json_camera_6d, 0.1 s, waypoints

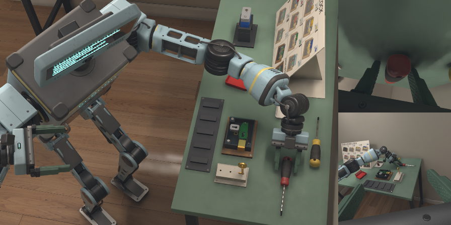R -271 91 1327, 96 -5 29, 22 78 -58, 110. L 379 177 1683, -7 96 26, 97 12 -21, 50. Base. Camera 2355, -9 -58 -81
{"right": {"position": [-0.271, 0.091, 1.327], "rotation": [0.193, -0.620, -0.760, 0.219, 0.782, -0.583], "gripper": 0.110}, "left": {"position": [0.379, 0.177, 1.683], "rotation": [0.232, -0.241, 0.943, 0.971, 0.122, -0.207], "gripper": 0.050}, "base": [0.000, 0.000, 0.000]}

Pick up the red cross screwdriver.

{"right": {"position": [-0.271, 0.091, 1.327], "rotation": [0.196, -0.625, -0.756, 0.225, 0.779, -0.586], "gripper": 0.110}, "left": {"position": [0.379, 0.178, 1.684], "rotation": [0.243, -0.233, 0.942, 0.968, 0.124, -0.218], "gripper": 0.010}, "base": [0.000, 0.000, 0.000]}
